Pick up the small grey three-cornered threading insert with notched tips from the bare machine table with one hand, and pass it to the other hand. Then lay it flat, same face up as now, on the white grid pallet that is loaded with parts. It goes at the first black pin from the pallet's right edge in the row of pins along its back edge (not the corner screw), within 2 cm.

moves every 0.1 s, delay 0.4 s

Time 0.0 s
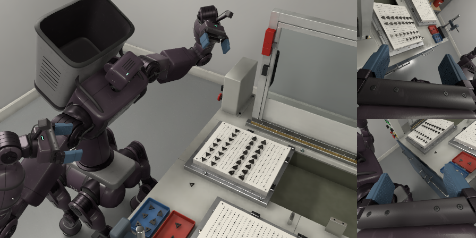C541 R431682433583532546544514411094e362748405 L542682568516536408414459469094e532741654

hold
R499498501 L499497501
R497492502499500499500e500494501 L497491502500500499500e496491503
R496484502e499487502 L496483502499500499500e492483505
R495478503499500499500e496479504 L495477503499500499500e488476507
R497475502500500499500e493475505 L497475502499500499500e488472508
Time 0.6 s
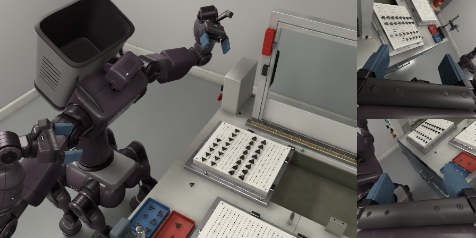C541 R431682433583532546544514411094e362748405 L542682568516536408414459469094e532741654

R499473501e493472504 L499473501e489468508
R499475500e494474504 L499475501e489470508
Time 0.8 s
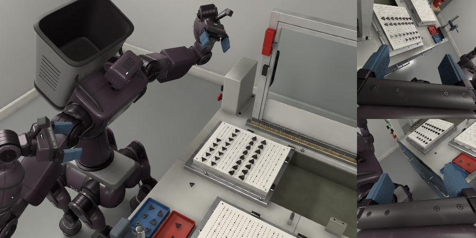C541 R431680434583532546544512411094e362747405 L542679568516535408414459469094e532739654

R499476501e493474505 L499476501e488471508
R499478500e492475506 L500478501e488472508
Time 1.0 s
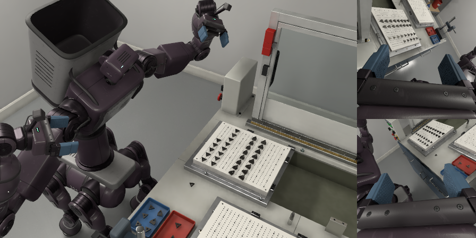C541 R429676434583532546544512411094e362743406 L540675569516534408414460470094e530734655

R500480500e492477506 L500481500e488474507
R501480499e492478506 L501481499e488474507
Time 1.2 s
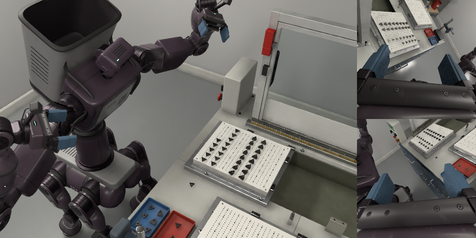C541 R429669435583531546544512411094e360737407 L540667569516534407413460470094e527727657

R501479499e492476506 L501480500e488472507
R500479500e492476506 L500480500e488471507
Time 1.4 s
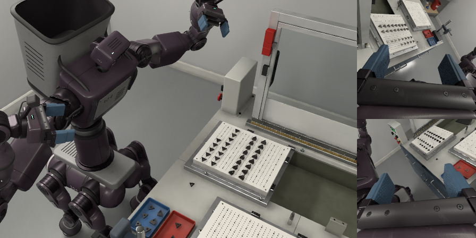C541 R429663435583531546544512411094e359731407 L540662570516534407413460470094e525721659

R501479499e492475506 L501480500e489471507
R502480498e492476506 L502481499e490471506
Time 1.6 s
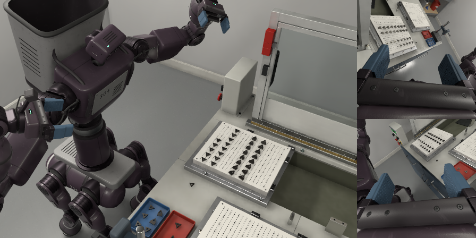C541 R429659435583531546544512411094e357726409 L540658570516534407413460470094e522715660

R502481499e492476505 L502481499501500500500e490472506
R502481499e493476505 L502482499501500501500e491471506
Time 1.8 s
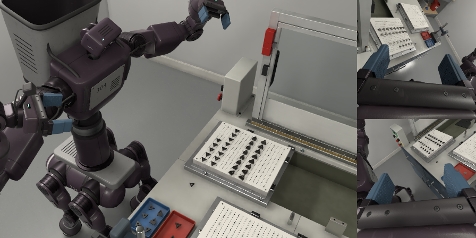C541 R429655435583531546544512411094e355721410 L540653570516534407413460470094e520709662

R502482498500500501500e494477505 L503483499e491473506
R503484498501500501500e494478505 L503485498e491474506
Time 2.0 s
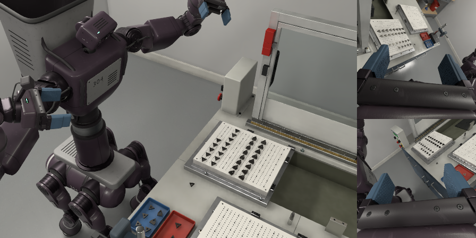C541 R429650435583531546544512411094e354716411 L540649569516534407413460470094e517703663

R503487498e494481506 L503488498e491476506
R502492498e495487505 L503493499501499501500e492482505
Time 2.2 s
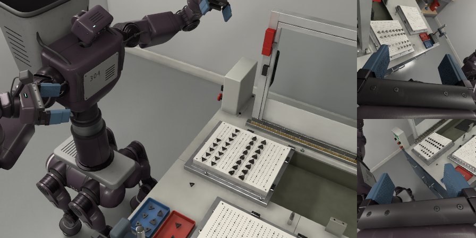C541 R430646434583531546544512411094e352710412 L541645569516535408413460470094e515697664

R502498499500500501500 L502498499e496489503
L501501499e498497503
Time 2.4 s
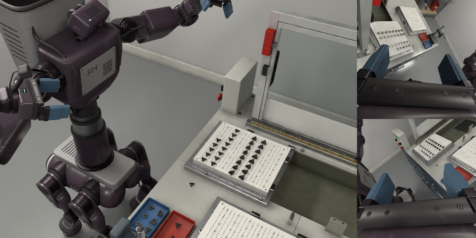C541 R430642434583532546544512411094e351705413 L541641569516535408414460470094e513691666

hold
hold
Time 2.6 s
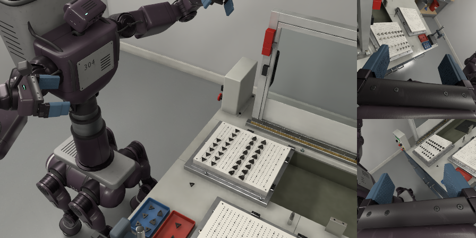C541 R431640434583532546544513411094e349701414 L542640568516535408414459470094e511686667

hold
R502501501
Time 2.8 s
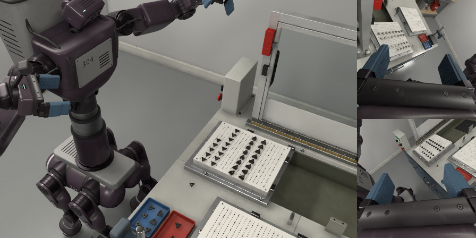C541 R431640433582533546544514411094e349700415 L542639568516536408414459469094e510684668

R506505501
R511510503499501501500
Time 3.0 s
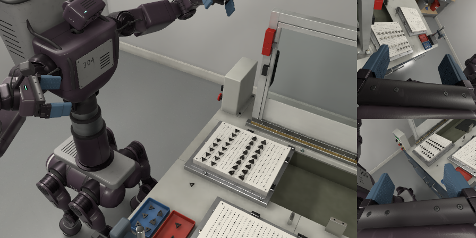C541 R432640433582533546544514411094e349700415 L543640568516536408414459469094e510684668

R516514505499501501495
R523520507499501501500
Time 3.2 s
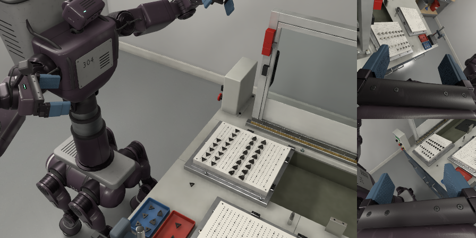C541 R431640433583533546544513411094e349700415 L542639568516536408414459469094e510683668

R529527507498501502487
R532531508498501502500
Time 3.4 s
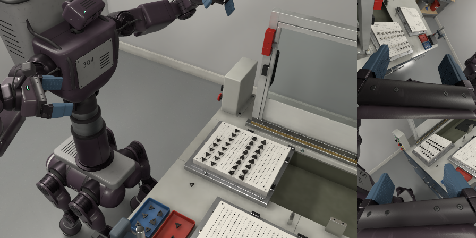C541 R433642434583533546544513411094e349700415 L542639568516536408414459469094e510683668

R533533509498501501484
R535535510498501501500
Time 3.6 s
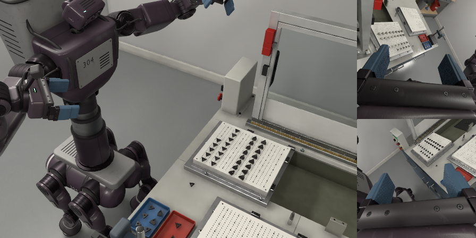C541 R437645435583534545543513411094e349701415 L542639568516536408414459469094e510683668

R536537510498501502491
R536538510498501502500
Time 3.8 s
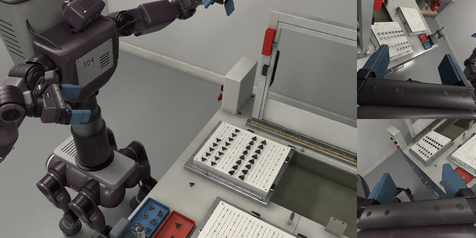C541 R444651437582536544542512410082e350702415 L542639568516536408414459469094e510683668

R536538510498501502491 L500500500
R536539510498501502500e521512500
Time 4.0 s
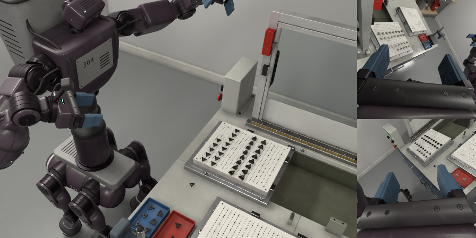C541 R451659439582537543542511410073e352703415 L542639568516536408414459469094e510683668

R537540509498502502492e524515501
R537540509498502502500
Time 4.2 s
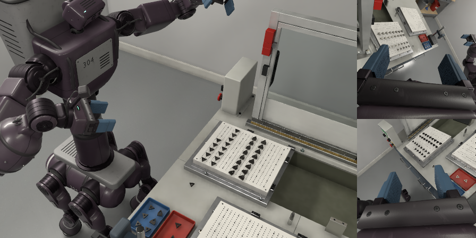C541 R458667441582540542541511409064e354705415 L542639568516536408414459469094e510683668

R536540509498501501491
R535540509498501501500
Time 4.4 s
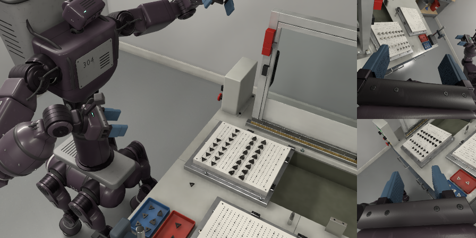C541 R466675444581541541540510409055e358706414 L542639568516536408414459469094e510683668

R534540509497501502490
R533540509497502502500
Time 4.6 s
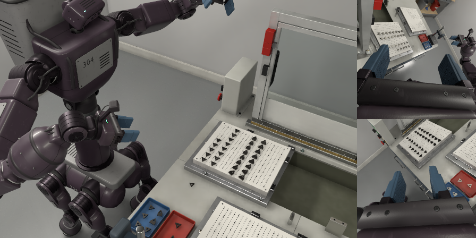C541 R474684446581543539539509408047e363709415 L542639568516536408414459469094e510683668

R532539509498502502500
R531539508498501502500
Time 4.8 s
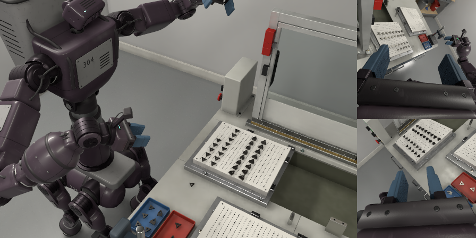C541 R481692448581544538539508408038e368713415 L542639568516536408414459469094e510683668

R530538507498501502500
R528537507498502502500
